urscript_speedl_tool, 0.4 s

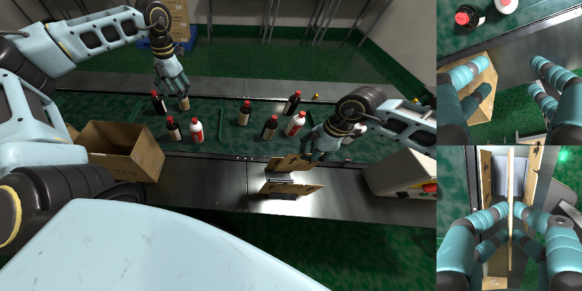R 312 437 256, 0 100 0, 3 0 -100, 0, tips 19 -5 130, 19 8 130, -19 8 130, -19 -6 130. L -158 340 460, 0 100 0, 91 0 -42, 44, tips 19 30 131, 19 -30 131, -19 -30 131, -19 30 131. Base. Head 25 56. Camera 1482, 0 83 56, 100 0 0

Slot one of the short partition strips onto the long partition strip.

speedl(in_tool([-0.050, 0.054, -0.030, -0.01, 0.00, -1.62]), a=5) # right
rq_move(255) # right
set_thumb([0.000, 0.000, 0.000]) # right
set_index([0.000, 0.000, 0.000]) # right
set_middle([0.000, 0.000, 0.000]) # right
set_ring([0.000, 0.000, 0.000]) # right
speedl(in_tool([0.000, 0.000, 0.000, 0.00, 0.00, 0.00]), a=5) # left
rq_move(153) # left
set_thumb([0.000, 0.000, 0.000]) # left
set_index([0.000, 0.000, 0.000]) # left
set_middle([0.000, 0.000, 0.000]) # left
set_ring([0.000, 0.000, 0.000]) # left
set_base([0.000, 0.000, 0.000])
set_head([0.00, 0.00])
